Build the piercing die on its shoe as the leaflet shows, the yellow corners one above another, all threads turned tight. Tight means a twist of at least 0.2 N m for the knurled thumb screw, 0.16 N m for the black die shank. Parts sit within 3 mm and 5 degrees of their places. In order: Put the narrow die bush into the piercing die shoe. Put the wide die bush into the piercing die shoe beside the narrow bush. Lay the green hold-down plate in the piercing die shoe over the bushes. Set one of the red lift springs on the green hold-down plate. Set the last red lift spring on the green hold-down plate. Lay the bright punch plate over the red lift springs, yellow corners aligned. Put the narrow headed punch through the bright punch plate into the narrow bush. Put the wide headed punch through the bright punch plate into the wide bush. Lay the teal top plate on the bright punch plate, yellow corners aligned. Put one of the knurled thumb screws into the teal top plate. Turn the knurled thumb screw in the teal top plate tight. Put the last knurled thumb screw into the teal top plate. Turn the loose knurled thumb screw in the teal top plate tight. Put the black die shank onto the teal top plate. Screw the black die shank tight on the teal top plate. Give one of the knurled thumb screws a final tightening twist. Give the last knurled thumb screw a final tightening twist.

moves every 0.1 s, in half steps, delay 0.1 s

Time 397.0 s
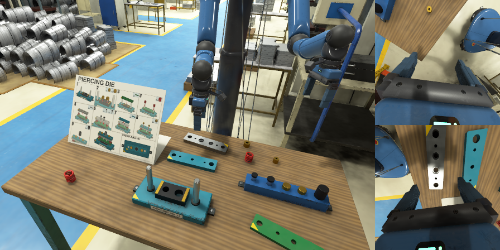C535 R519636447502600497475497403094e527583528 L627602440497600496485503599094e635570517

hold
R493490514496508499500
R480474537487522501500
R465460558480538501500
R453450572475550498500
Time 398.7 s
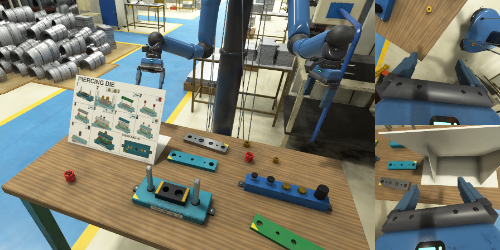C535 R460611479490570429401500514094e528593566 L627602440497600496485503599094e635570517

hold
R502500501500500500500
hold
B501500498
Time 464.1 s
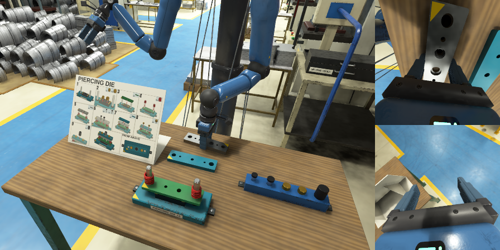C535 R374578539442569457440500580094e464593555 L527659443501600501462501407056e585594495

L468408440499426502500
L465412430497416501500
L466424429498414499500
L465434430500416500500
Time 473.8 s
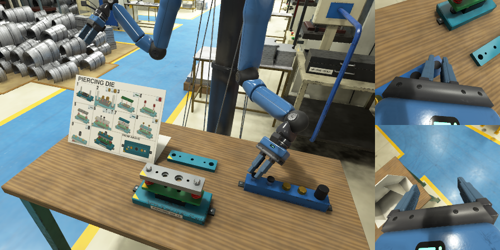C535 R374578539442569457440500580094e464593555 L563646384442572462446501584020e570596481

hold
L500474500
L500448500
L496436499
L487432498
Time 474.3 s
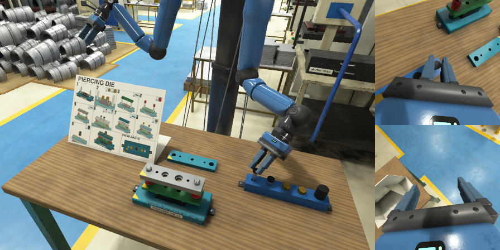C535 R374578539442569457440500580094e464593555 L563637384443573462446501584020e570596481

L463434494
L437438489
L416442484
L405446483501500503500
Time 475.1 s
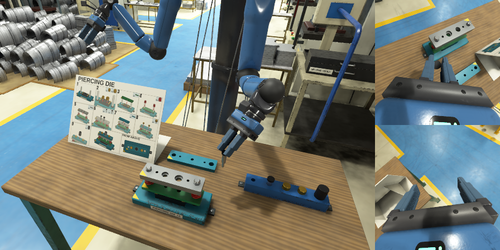C535 R374578539442569457440500580094e464593555 L526615377442572463446500584020e569596475

L385488480
L385496480
L388502479
L393506480
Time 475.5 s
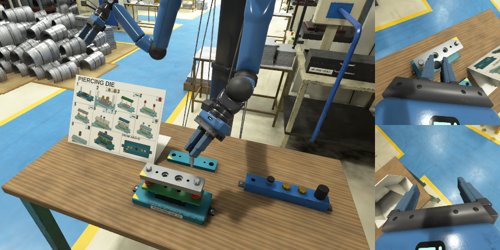C535 R374578539442569457440500580094e464593555 L501613372441572463446500584020e564594465

L414506485
L440506488
L470504494
hold
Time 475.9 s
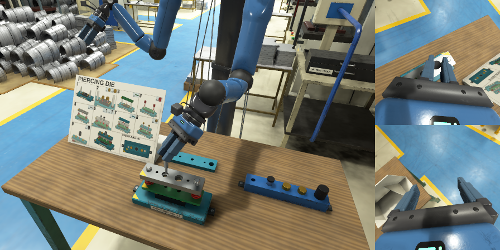C535 R374578539442570457440500580094e464593555 L486615370441572463446500584020e558592460

hold
L503498499
hold
hold
L500502500
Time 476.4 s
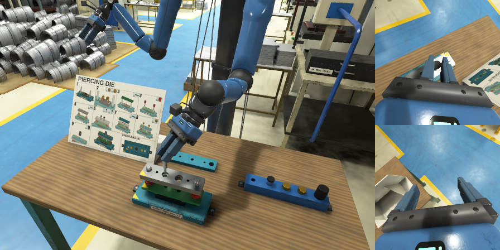C535 R374578539442569457440500580094e464593555 L486615370441572463446500584020e558592460

L498506499
L498510499
L499510502
L499510502499500497500
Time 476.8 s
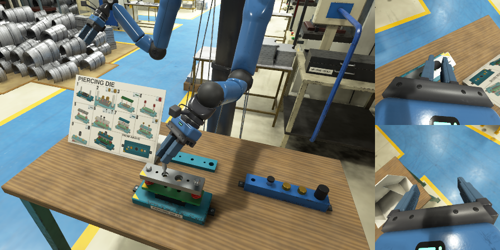C535 R374578539442569457440500580094e464593555 L486616370441572463446500584020e558592460

L500510500
L500510500500500500500
L502510501
L502510501
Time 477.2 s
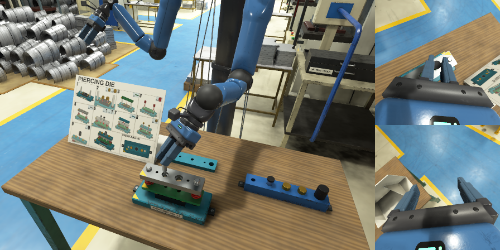C535 R374578539442569457440500580094e464593555 L486619370442572463446501584020e558593460

L500510500
L500510500
L500510500
L502508501
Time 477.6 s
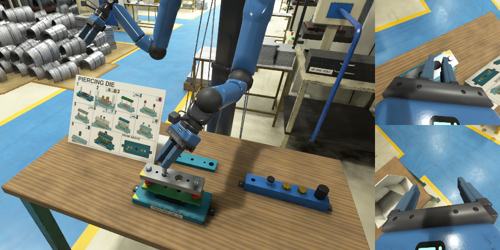C535 R374578539442569457440500580094e464593555 L486621370442572463446501584020e558593460

L502504501
hold
hold
hold
L499520502
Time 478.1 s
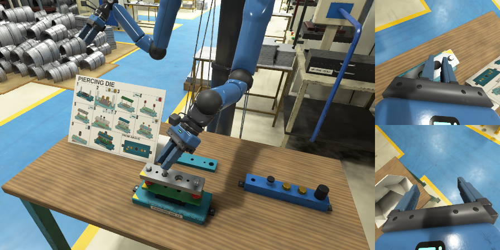C535 R374578539442569457440500580094e464593555 L486622370442572463446501584020e558593461

L499540502
L500540500
L500530500500500500512
L500514500
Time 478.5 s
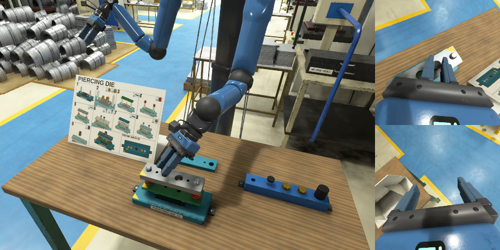C535 R374578539442569457440500580094e464593555 L486630370442572463446500584020e559593461

L500502500
hold
L502500501
hold
hold
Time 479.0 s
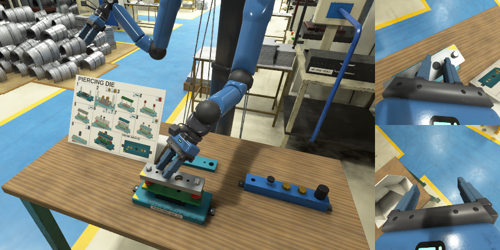C535 R374578539442569457440500580094e464593555 L486631370442572463446501584032e559593461

hold
L525480510
L554464517499498502505
L587472518498496503500
L611490518498494503507
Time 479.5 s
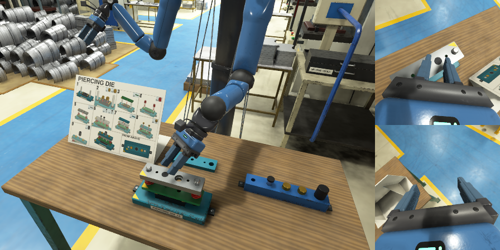C535 R374578539442570457440500580094e464593555 L494626372442572462446501584032e564595468

L621502515498494503500
L622510513498494503500
L623516511498492503500
L623520511498492503503
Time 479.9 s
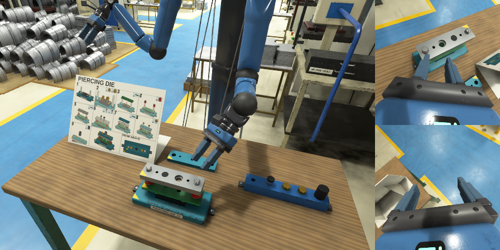C535 R374577540442569457440500580094e464593555 L521627376442569458442500581039e570596480

L622520513498492503500
L622520513499492502500
L623522511498494503500
L623522511498494503500
